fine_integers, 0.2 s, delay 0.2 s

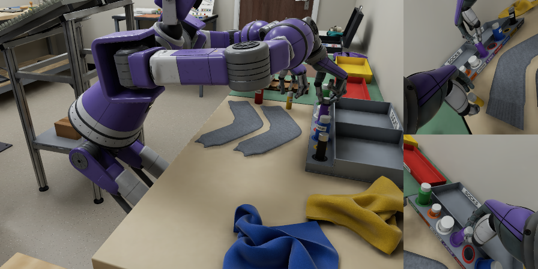R 597 37 107, 0 0 -100, 97 22 0, 13, tips 15 31 124, 24 60 125, 7 58 125, -10 43 55. L 490 201 63, 0 0 -100, -91 41 0, 40, tips 15 -19 124, 24 -75 125, 7 -74 125, -10 -40 66. Base. Camera 473 -967 455, -23 86 -45, 97 26 0
59748,3661,10744,19538,24535,13,1254,1493,3147,12423,2402,6004,12534,666,5797,12475,-989,4313,5527,49040,20138,6307,-17098,26340,-16,4030,1532,-1921,12442,2381,-7468,12532,675,-7434,12531,-994,-3981,6629,0,0,0

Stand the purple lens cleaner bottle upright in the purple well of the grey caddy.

59681,3635,9929,19567,24515,8,0,1566,4131,12138,2298,5480,12352,634,5232,12206,-987,4317,5520,49038,20129,6312,-17095,26340,-18,4042,1524,-1945,12441,2378,-7477,12531,679,-7448,12533,-996,-3981,6619,-11,-24,-1
